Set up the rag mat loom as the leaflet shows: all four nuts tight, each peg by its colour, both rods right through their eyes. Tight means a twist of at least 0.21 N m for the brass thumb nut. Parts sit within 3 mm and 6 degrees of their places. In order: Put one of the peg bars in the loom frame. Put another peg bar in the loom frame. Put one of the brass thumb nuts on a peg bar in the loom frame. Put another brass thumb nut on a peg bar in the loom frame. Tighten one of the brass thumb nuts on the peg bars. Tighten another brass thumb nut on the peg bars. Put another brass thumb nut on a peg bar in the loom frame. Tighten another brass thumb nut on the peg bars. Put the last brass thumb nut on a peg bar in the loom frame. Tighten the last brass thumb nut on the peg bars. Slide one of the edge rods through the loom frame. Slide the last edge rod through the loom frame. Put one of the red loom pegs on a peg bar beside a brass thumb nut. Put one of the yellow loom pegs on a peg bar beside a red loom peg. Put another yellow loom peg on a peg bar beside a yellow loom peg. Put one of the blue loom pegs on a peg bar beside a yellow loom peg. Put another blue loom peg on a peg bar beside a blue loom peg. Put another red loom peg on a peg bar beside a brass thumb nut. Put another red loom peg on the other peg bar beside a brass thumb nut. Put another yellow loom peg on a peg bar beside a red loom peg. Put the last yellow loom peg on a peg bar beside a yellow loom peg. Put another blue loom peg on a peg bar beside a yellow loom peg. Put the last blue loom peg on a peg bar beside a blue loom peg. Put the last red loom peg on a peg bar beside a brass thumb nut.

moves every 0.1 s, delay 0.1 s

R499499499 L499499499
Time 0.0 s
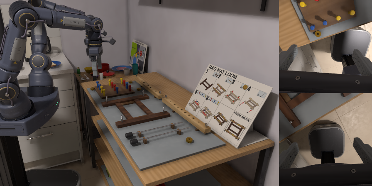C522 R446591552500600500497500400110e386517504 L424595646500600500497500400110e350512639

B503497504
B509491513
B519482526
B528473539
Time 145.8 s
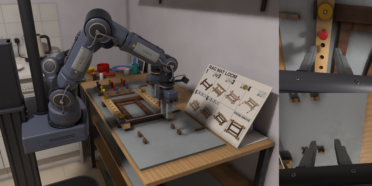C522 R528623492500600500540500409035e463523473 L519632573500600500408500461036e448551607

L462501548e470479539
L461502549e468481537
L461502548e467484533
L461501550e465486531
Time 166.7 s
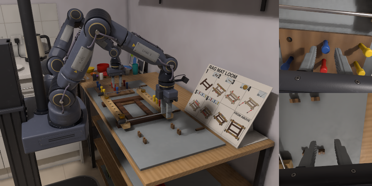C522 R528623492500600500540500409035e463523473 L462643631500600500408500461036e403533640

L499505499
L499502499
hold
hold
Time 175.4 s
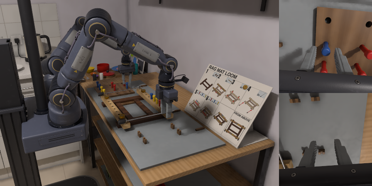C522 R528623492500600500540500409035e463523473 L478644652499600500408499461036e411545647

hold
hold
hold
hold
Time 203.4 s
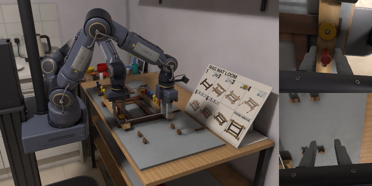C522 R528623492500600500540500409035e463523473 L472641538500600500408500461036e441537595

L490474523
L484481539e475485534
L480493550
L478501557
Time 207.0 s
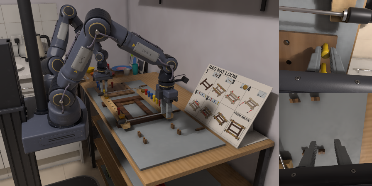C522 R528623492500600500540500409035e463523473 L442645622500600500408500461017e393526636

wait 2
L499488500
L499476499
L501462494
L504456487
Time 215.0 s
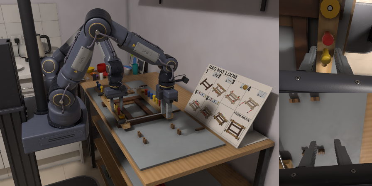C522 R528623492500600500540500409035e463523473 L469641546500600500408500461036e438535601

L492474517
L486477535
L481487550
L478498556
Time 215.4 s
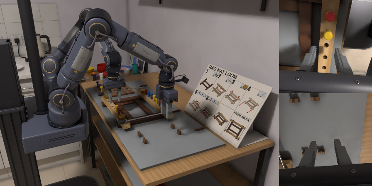C522 R528623492500600500540500409035e463523473 L464632560500600500408500461036e426528612

L476503558
L476503560
L476503560e458494529
L476503559
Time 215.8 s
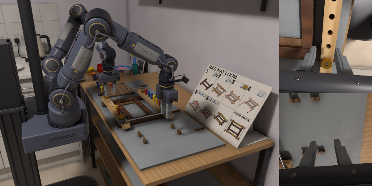C522 R528623492500600500540500409035e463523473 L455633585500600500408500461036e409525625

L476504560
L477503558
L477503560
L477503558
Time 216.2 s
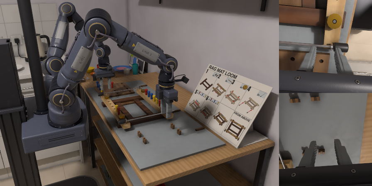C522 R528623492500600500540500409035e463523473 L445635611500600500408500461036e391522631

L478503555
L481502549
L485501539
L489501525
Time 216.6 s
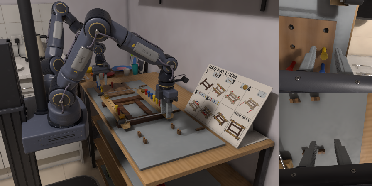C522 R528623492500600500540500409035e463523473 L437636632500600499408500461036e382522632

L495500512
hold
L499499500
hold
L499501499
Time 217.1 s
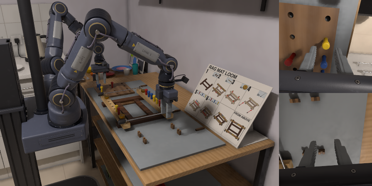C522 R528623492500600500540500409035e463523473 L436636635500600500408500461036e381522632

L499508499
L499516498
L499518499
L500516500500500500477
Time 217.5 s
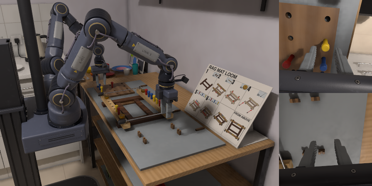C522 R528623492500600500540500409035e463523473 L436641634499600500408499461036e384524635

L499510500
L499506499
hold
hold
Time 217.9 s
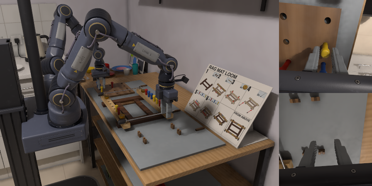C522 R528623492500600500540500409035e463523473 L436645634500600500408500461017e386526637

L499500500
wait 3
L499488500
L500474499
L502461493
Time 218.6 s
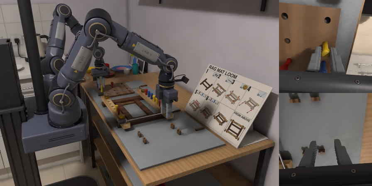C522 R528623492500600500540500409035e463523473 L436640634500600500408500461017e383523634

L505456484
L512466466
L518482450
L521493441e520503504
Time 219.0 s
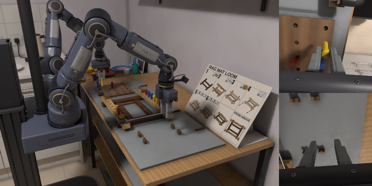C522 R528623492500600500540500409035e463523473 L441626621500600500408500461017e380518626

L521498442e529506508
L521500441
L521500440
L521500439
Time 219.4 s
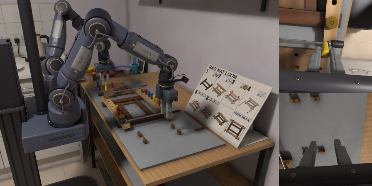C522 R528623492500600500540500409035e463523474 L450625596499600500408500461017e395521627

L521499440
L521499441
L521500442
L519501446
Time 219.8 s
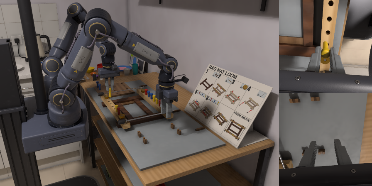C522 R528623492500600500540500409035e463523474 L459625570499600500408500461017e416525619

L517503452
L512506467
L506509481e518510490
L502507493
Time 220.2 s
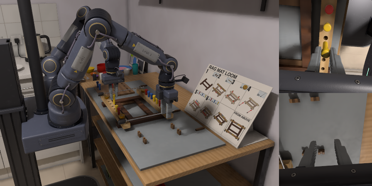C522 R528623492500600500540500409035e463523473 L465628554499600500408500461017e428529610

hold
hold
hold
L498504502
L497509503
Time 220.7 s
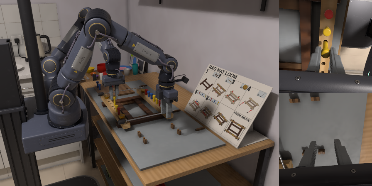C522 R528623492500600500540500409035e463523473 L465629554500600500408500461017e429530610

L497511503
L498511502
L499511501
L499511500
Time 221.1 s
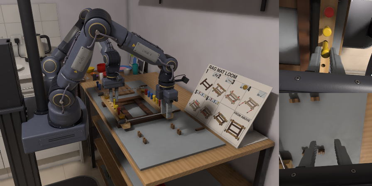C522 R528623492500600500540500409035e463523473 L465634555500600500408500461017e431531610

L499511500
L499510500
L499506501
hold
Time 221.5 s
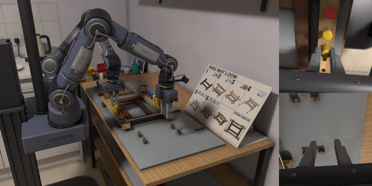C522 R528623492500600500540500409035e463523473 L465639555500600500408500461017e433533609

hold
L499500500500500500519
hold
hold
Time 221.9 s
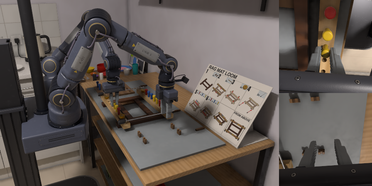C522 R528623492500600500540500409035e463523473 L465639555499600500408499461023e433533609

hold
hold
hold
L498493502
L498481503
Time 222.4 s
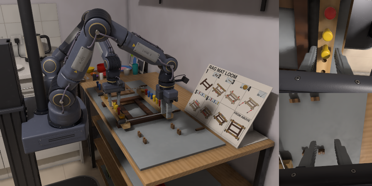C522 R528623492500600500540500409035e463523473 L465639555499600500408499461036e433532609

L493478515
L485487535
L479496552
L478500558
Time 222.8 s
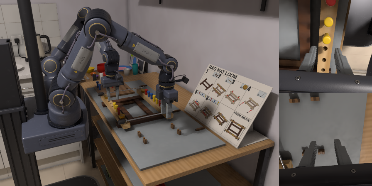C522 R528623492500600500540500409035e463523473 L461632565500600500408500461036e421527618

L476502560
L476503560e457494526
L476503559
L476503559
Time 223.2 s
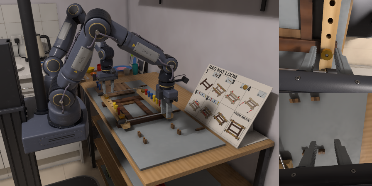C522 R528623492500600500540500409035e463523473 L452633591500600499408499461036e402524629

L476503560
L477503559
L477503560
L477503560
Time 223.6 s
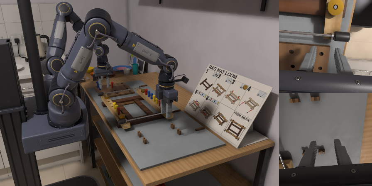C522 R528623492500600500540500409035e463523473 L442635617500600499408499461036e385522631

L477502556
L479502553501500499500
L483502544
L487501532
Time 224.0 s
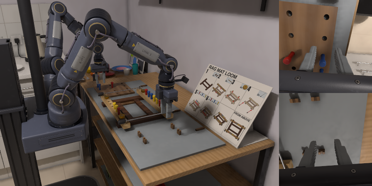C522 R528623492500600500540500409035e463523473 L433636640500600499408500460036e378522632

L492500519
L496500507
hold
hold
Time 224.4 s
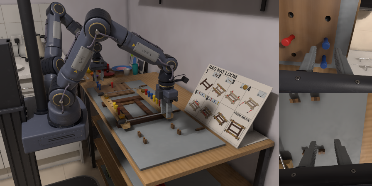C522 R528623492500600500540500409035e463523473 L430636647500600500408500461036e377522633

hold
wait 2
L500499499
hold
L500499499
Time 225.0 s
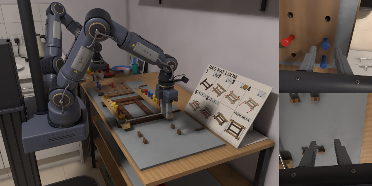C522 R528623492500600500540500409035e463523473 L431636647500600500408500461036e377522633

hold
hold
L499508499
L499517499
L499519499
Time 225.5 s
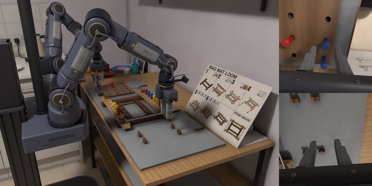C522 R528623492500600500540500409035e463523473 L431639647500600500408500461036e379524635

L499515499500500500477
L499510499
L499505500
L499502500
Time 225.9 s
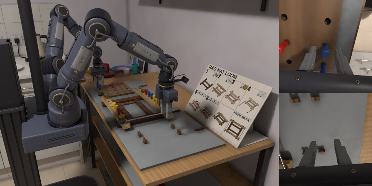C522 R528623492500600500540500409035e463523473 L431645647500600500408500461036e381526638

hold
hold
hold
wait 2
L500488499
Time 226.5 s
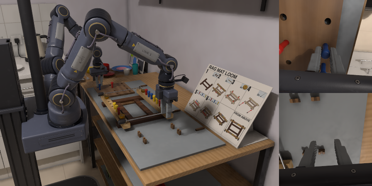C522 R528623492500600500540500409035e463523473 L431645647500600500408500461017e381526638

L500476499
L501464496
L503458489
L510465472
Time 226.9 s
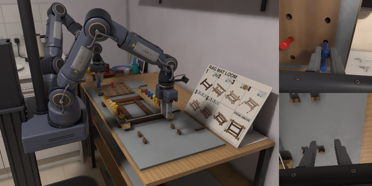C522 R528623492500600500540500409035e463523473 L431634646500600500408500461017e375520629

L516478455
L519490447e507499499
L519497446
L519500445
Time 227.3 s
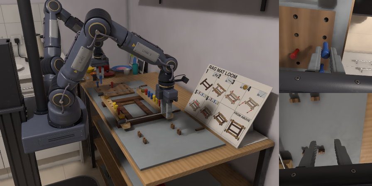C522 R528623492500600500540500409035e463523473 L438625627500600501408500461017e378518626

L520500445
L520500445
L520500444
L520499444
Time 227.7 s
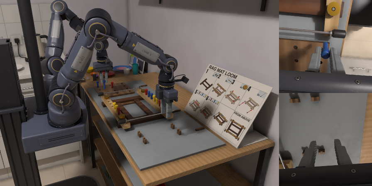C522 R528623492500600500540500409035e463523474 L447626603500600501408500461017e391521628

L520499445
L520500444
L519500446
L517501451
